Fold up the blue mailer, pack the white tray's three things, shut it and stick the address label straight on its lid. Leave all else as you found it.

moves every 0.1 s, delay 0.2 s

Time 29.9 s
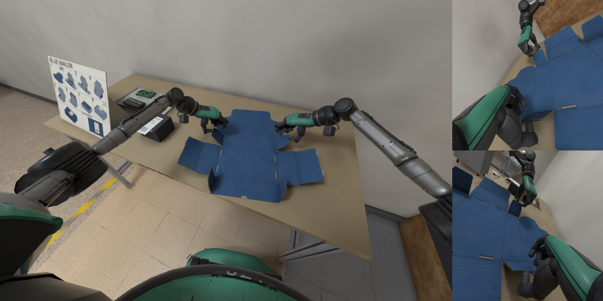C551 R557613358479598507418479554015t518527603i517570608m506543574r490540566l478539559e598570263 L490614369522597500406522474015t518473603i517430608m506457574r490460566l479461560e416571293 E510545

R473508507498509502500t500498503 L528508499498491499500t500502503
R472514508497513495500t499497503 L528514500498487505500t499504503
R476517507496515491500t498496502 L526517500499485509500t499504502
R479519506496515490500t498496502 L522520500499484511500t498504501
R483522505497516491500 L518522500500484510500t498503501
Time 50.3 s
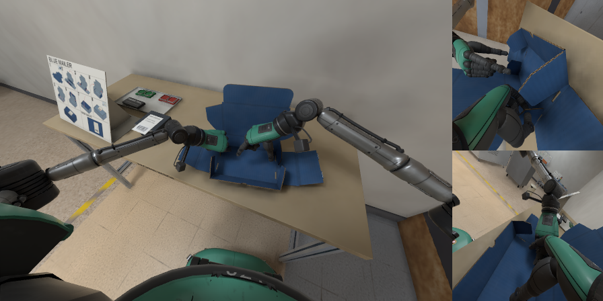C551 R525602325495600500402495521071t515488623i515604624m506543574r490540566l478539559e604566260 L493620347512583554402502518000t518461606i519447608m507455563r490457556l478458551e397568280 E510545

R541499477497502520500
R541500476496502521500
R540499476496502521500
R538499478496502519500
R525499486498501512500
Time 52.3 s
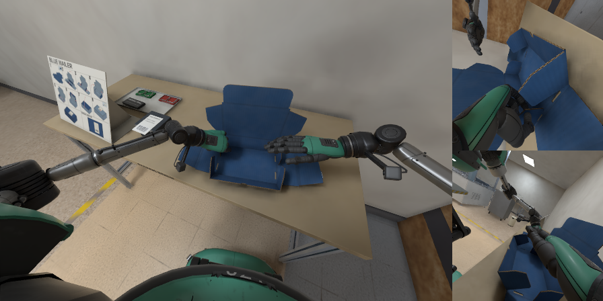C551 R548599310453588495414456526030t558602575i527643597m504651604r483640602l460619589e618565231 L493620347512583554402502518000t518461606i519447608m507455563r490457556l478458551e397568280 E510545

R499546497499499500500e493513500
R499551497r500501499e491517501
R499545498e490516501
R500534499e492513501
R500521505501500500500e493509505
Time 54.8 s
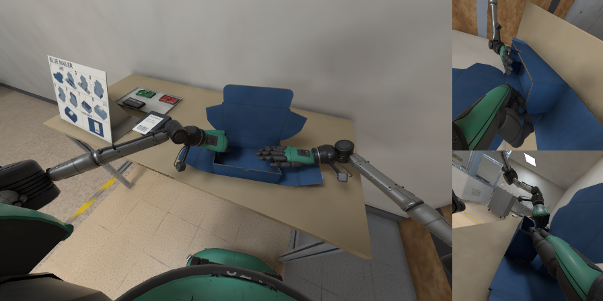C551 R547627325452588496415454524029t551605575i527644596m504653602r483645598l460623585e605579245 L493620348512583554402502518000t517462606i519447608m507455563r490457556l478458551e397568281 E510545

Rt504497502l499499500 Lt501503500i500497500
Rt504497503 Lt500506500i499492500m500501502r500501502l500501501
Rt505496503l499498501 Lt500508501i499490500m500501506r500503503l500501503
Rt506496503l499498502 Lt500505501m500502507r500503504l501502506
Lm500501507r500501506l501501503
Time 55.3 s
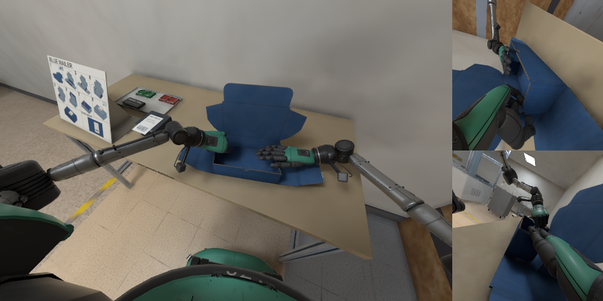C551 R547627325452587496415454525029t554604574i527644596m504653602r483645598l460623585e605578245 L493621347511583554402502518006t518469606i518438608m507456565r490458558l478459552e397568280 E510545

Rl500498502 L500496501m500499505r500500505l500500502
L500480501m500500503r500501503l500500502
Rl500498502 L498465501499500499500m500499502r500500502
L490463501496501498500r500500502
Rl499499501 L480471501492502497500l500500502
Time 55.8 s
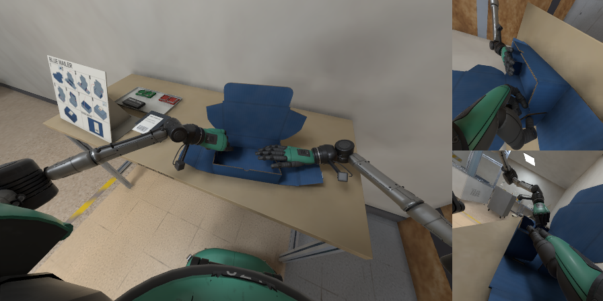C551 R547627325452587496415454525030t557604574i527644596m504653602r483645598l460621586e605578245 L493614347512583554402502518010t518471607i518434608m507457573r490460564l478460557e396566281 E510545

L469482502487503495500m500500501
Rt502497503l499500501 L462488503484503494500
L458492502483503493500l501501501
Rt502497503l500499502 L458492502483503492500
Rl500499501 L458493502483504492500
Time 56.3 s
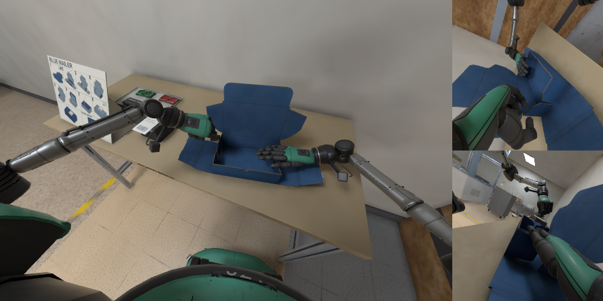C551 R547627325452587496415454525030t556604574i527644596m504653602r483645598l460623585e605578245 L477604347521591535403514521010t518471607i518434608m506457574r490460566l478460559e389559277 E510545

Rt501498503 L458492502483504493500e496493498
L459493502483503493500
Rl499499502 L458492502483503493500
L458493502483504493500
L462493501485503494500
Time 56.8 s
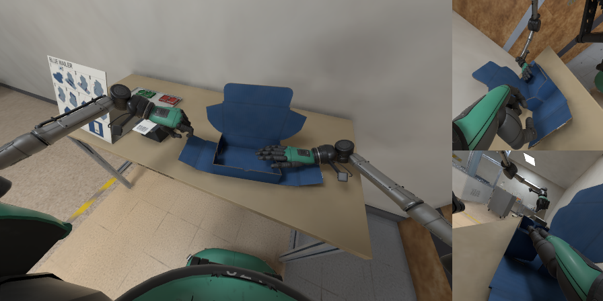C551 R547627325452587496415454525030t556604574i527644596m504653602r483645598l460624584e605578245 L457600346535594507407533519010t518471607i518434608m506457574r490460566l479461560e387556275 E510545

Rl499497503 L477497501490502496500
Rt501498503l499496504
Rl499497503
Rl499500500
Rt502497504 L500501502
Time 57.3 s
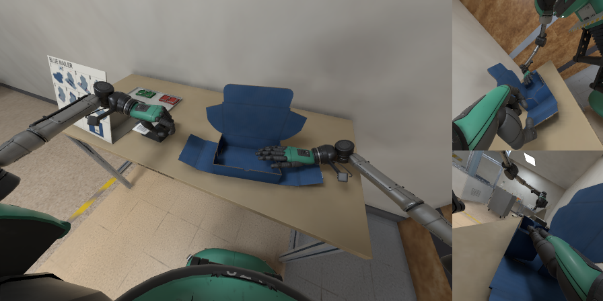C551 R547627325452587496415454525030t556604574i527644596m504653602r483645598l461621587e605578245 L447598345540591493410541517010t518471607i518434608m506457574r490460566l479461560e388557277 E510545

hold
Rt503496504l498500499
Rt502497504l498500499 Lt500504505i499496507m499500505
L501500501t500515514i500482515m499497522
Rt502497503l499499501 Lt501529517i501468515m499475543
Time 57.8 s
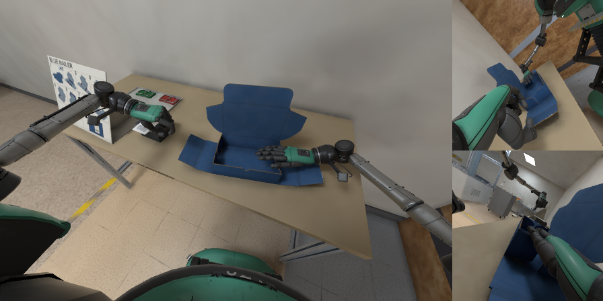C551 R547627325452587496415454525030t555604575i527644596m504653602r483645598l459623584e605578245 L447598346540591493410541517012t518472608i518433611m506457576r490460566l479461560e388557277 E510545

Rt504497502 Lt501531511i504468507m500443542
Rt504497502 Lt498525502i506481500m501443524
Rl500499502 Lt497513498i505493499m502467505
Lt497506498m501487499
Rl500498503
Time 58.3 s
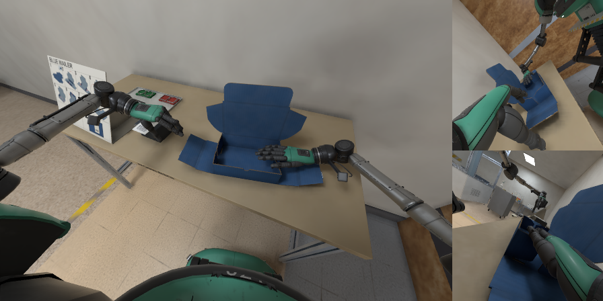C551 R547627325452587496415454525030t556604575i527644596m504653602r483645598l459624583e605578245 L447598346540591493410541517096t517510624i523396625m506398625r490460566l479461560e388557277 E510545

Rl500498502 Lm500497500
Rl500498503
hold
hold
Rl499498502
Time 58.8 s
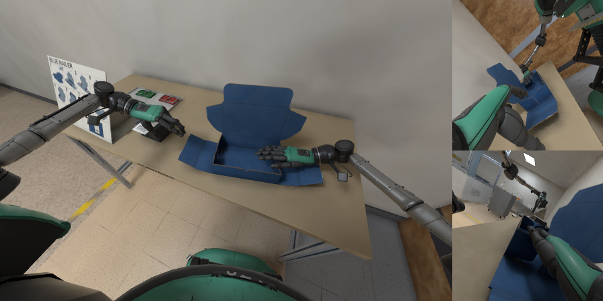C551 R547627325452587496415454525030t556604575i527644596m504653602r483645598l461624585e605578245 L447598346540591493410541517096t515512623i524394624m506393625r490460566l479461560e388557277 E510545

Rt501498503
Rl498499500
hold
Rt502497504l499498501
Rl499498502
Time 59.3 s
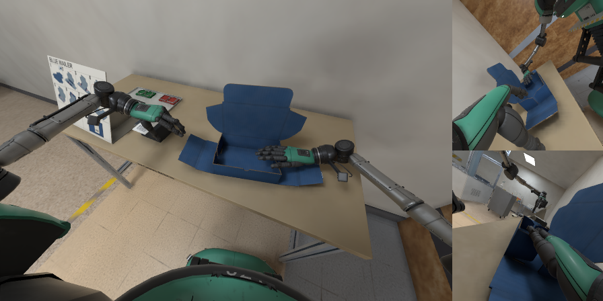C551 R547627325452587496415454525030t556604574i527644596m504653602r483645598l460623585e605578245 L447598346540591493410541517096t515512623i524394624m506393625r490460566l479461560e388557277 E510545

Rt503496503l499499501
Rt503496503
Rt503496504
Rt504496504
Rt505496503
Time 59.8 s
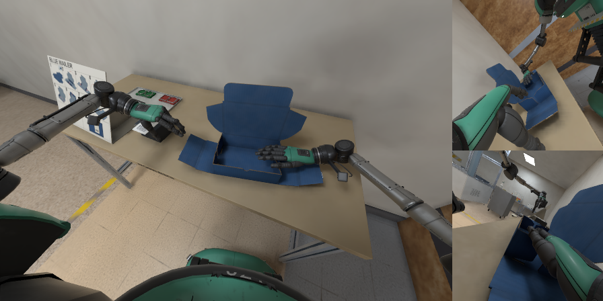C551 R547627325452587496415454525030t555603575i527644596m504653602r483645598l460623585e605578245 L447598346540591493410541517096t515512623i524394624m506393625r490460566l479461560e388557277 E510545

Rt503497503
Rt503497503l500499502
Rt504497503
Rt501498503
Rt500498503l500498503
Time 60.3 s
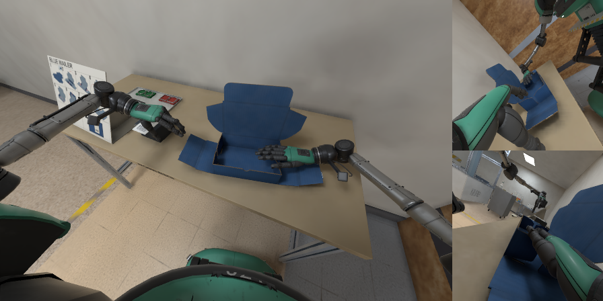C551 R547627325452587496415454525031t558603575i527644596m504653602r483645598l460623585e605578245 L447598346540591493410541517096t515512623i524394624m506393625r490460566l479461560e388557277 E510545

Rt499498504
Rl499499501
Rl499499501
Rl499498502
Rt502497503l499499501
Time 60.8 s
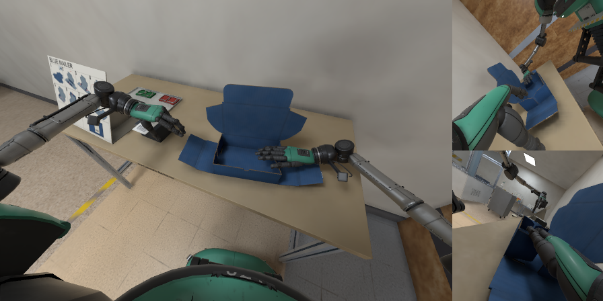C551 R547627325452588496415454525030t556603576i527644596m504653602r483645598l461623586e605578245 L447598346540591493410541517096t515512623i524394624m506393625r490460566l479461560e388557277 E510545

hold
Rt501497502l498500500
Rt502498502
Rt501498502l498500499
Rt504497502
Rt501498502l499499499
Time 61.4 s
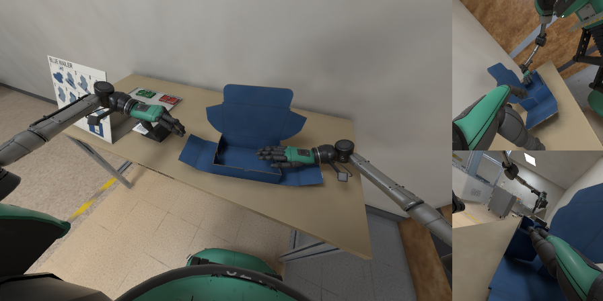C551 R547627325452588496415454525030t555604575i527644596m504653602r483645598l460623586e605578245 L447598346540591493410541517096t515512623i524394624m506393625r490460566l479461560e388557277 E510545

Rl499500499
Rt502498502l499500498
Rl499500498
Rt503498502l499501497
Rl499502496
Rt502498502l498502495
Rl498503494
Rl498502495
Rt503497502l498503494
Rl498502494
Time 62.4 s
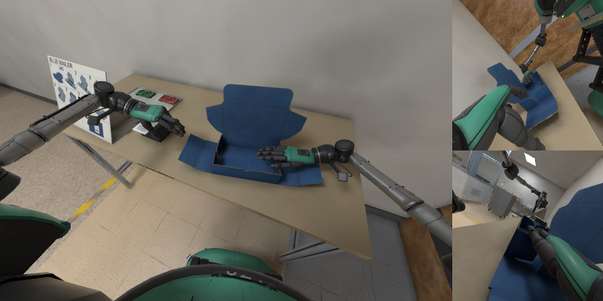C551 R547627325452588496415454525030t556604574i527644596m504653602r483645598l460625583e605578245 L447598346540591493410541517096t515512623i524394624m506393625r490460566l479461560e388557277 E510545

Rt504497502l499502495
Rt505496502l499502494
Rl499502494
Rt496499504l498502495
Rt494500505l499501496
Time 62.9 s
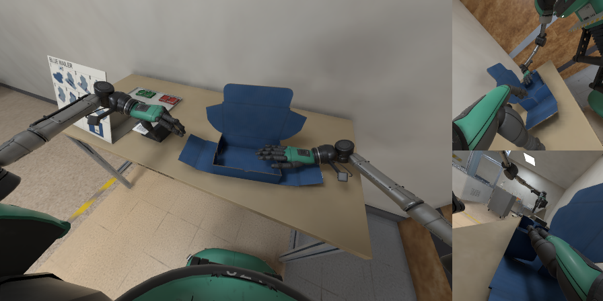C551 R547627325452587496415454525031t558603573i527644596m504653602r483645598l459628578e605578245 L447598346540591493410541517096t515512623i524394624m506393625r490460566l479461560e388557277 E510545

Rt494500505l499500497
Rt500498504l499500498
Rt499498504l499500498
Rt499498503l499499498
Rt499499503l499499499
